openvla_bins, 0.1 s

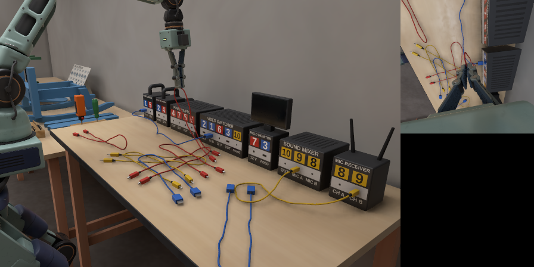R -75 -183 1158, 8 96 27, 69 -24 68, 3. Base. Camera 415, 0 -95 -30

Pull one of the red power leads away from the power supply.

127 111 119 130 128 127 0 128 128 128
